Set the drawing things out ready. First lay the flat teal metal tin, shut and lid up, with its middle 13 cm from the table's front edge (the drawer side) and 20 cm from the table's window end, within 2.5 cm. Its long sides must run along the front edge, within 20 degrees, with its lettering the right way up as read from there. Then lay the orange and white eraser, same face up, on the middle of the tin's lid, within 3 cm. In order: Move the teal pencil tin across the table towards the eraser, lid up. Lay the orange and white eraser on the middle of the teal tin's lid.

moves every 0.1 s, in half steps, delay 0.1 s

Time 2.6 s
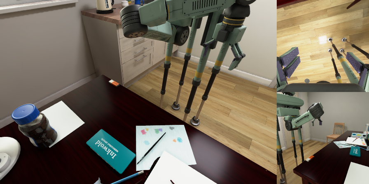C541 R578573386500600500442500581120e491535394

hold
R488502492
R469504481500502500500
R444508464500506500500e456506541
R421510447500512500500e443500562
R406510437500520500500
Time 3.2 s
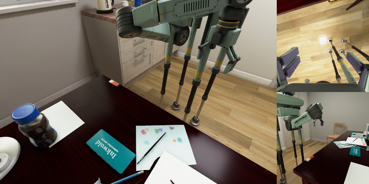C541 R567574379500600500446500584120e483537402

R402512436500528500500e452502564
R399514433499536502500e458486569
R398512435499540502500e467490559
R401512434499540502500
R401514434499540502500
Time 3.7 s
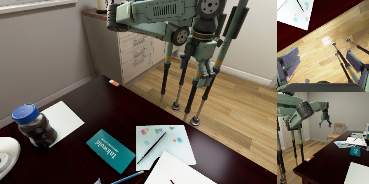C541 R540578361501600501475499597120e472538417

R403512434499540502500
R402512433499540502500
R402514433499540502500
R401514434499540502500
R403514434499540502500
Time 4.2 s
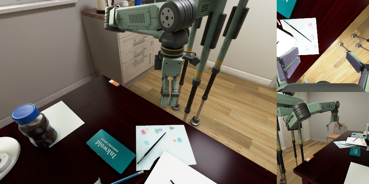C541 R514581344501600501511499599120e470540420

R402518433499542502500
R406524434497540503500
R405532436497540503500
R408540435499538502500
R409548437497536500500
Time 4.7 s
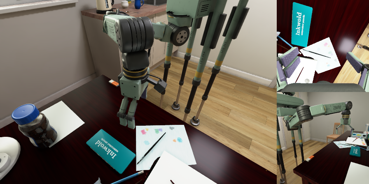C541 R487589327501600501547499588120e472544414

R418558442496528502500
R424564447497520503500
R437562456499512502500
R457550468
R477532480
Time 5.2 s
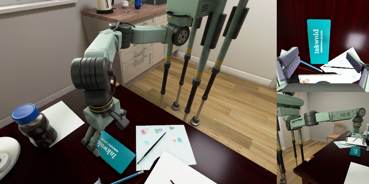C541 R470603316501600501560499580120e475551406

R492514488
hold
hold
hold
hold
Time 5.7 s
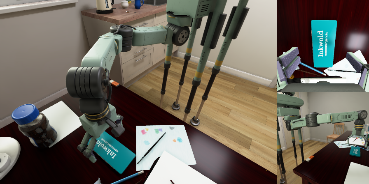C541 R468606314500600500560500580120e476553403

R502522501500500500476
R503544503500502500500
R503552503
R503540500
R501528498
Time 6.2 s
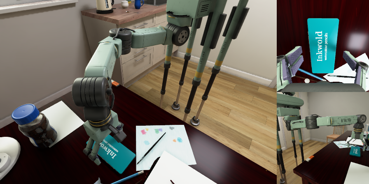C541 R468614314500600500561500579103e475557404

R500520500
R500510500
hold
hold
R500500500500500500460
R500500500500500500460
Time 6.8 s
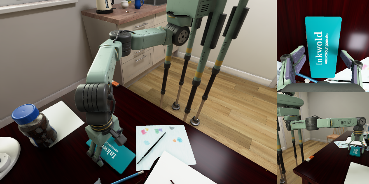C541 R468617314500600500561500579096e475559404

R500500500500500500460
R500500500500500500460
R500500500500500500460
R500500500500500500460
R500500500500500500490
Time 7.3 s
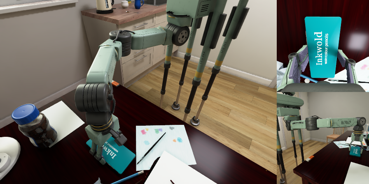C541 R468617314500600500561500579077e475559404

R500500500500500500490
R500498500500500500490
R500490500
R500480500
R500470500
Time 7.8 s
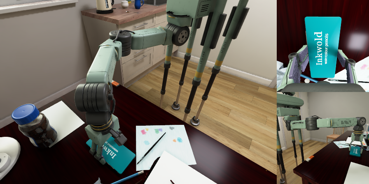C541 R468616314500600500561500579076e475558404

R500466500
R500476500
hold
R500500500
hold
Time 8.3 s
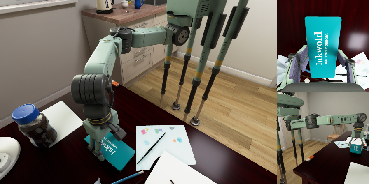C541 R468611314500600500561500579076e475556404

R500498503
R496492520
R490484542
R484480571500502500500
R481480592
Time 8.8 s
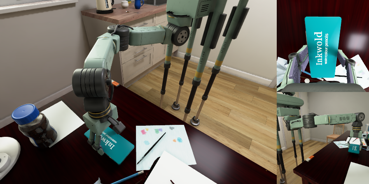C541 R466608323499600500561501579076e470554413

R478486601501504498500
R477492605501504498500
R478496608501504498500
R478496608501504498500e475504605
R476500609501504498500
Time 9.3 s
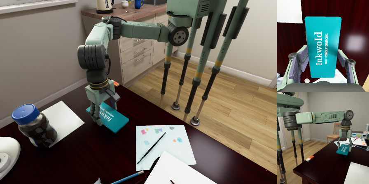C541 R460606351499600499564501577076e460552441

R476506607501504498500
R477512605
R479520604501504498500
R483530581
R488536553
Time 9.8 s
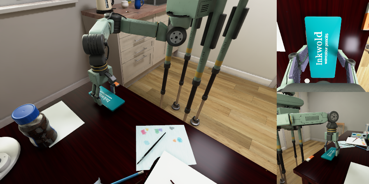C541 R455610375500600499566501575076e459554464

R493534529
R497528513
R499520504
R499512502
R500506500
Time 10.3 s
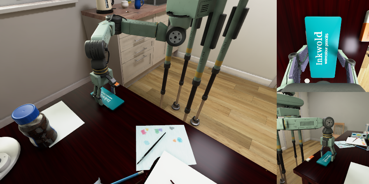C541 R454617381500600500566500575076e459558471

hold
hold
hold
R500500500500500500518
hold
hold
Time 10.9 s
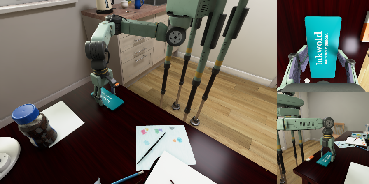C541 R454617381500600500566500575078e459558471

hold
hold
hold
R500490500
R500474503
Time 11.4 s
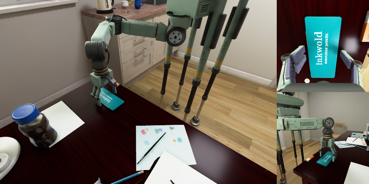C541 R454617381500600500566500575095e459558471

R502454513
R505440528
R508442549500500500460
R511458573500500500460
R515480590500500500460
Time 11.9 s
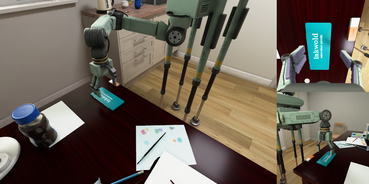C541 R455606387500600500566500575094e461552477

R517496600500500500460
R516506591501500498467
R512512574
R509512548
R504506520
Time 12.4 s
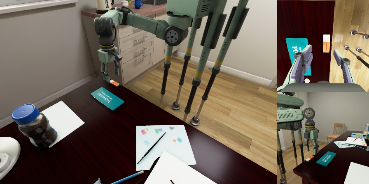C541 R459604411500600499566501575051e470553502

hold
hold
hold
R498520499
R498540496502500501490
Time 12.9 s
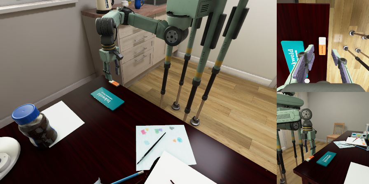C541 R459605413500600500566500575049e470554502

R498546496
R498536499
R499526502
R500520500
hold
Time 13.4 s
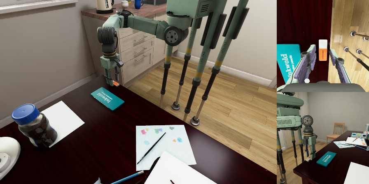C541 R459615412500600501566500575039e470558502

hold
R500500500500500500461
hold
hold
hold
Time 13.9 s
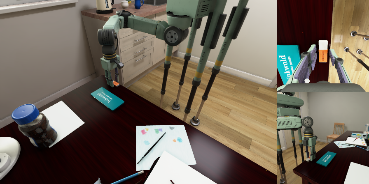C541 R459616412500600501566500575034e470558501

hold
hold
hold
hold
R500498500
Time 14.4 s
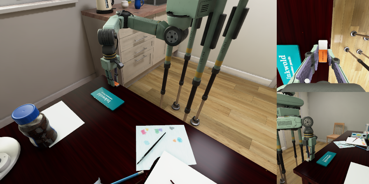C541 R459616412500600501566500575023e470558501

R500490500
R500478500
R500470500
R500468500e500492497
R500478500
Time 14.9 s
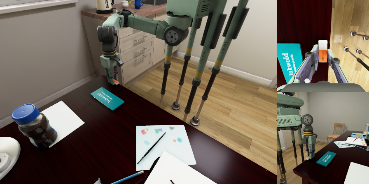C541 R459612412499600500566500575023e470556501

hold
hold
hold
R497492482
R493482459
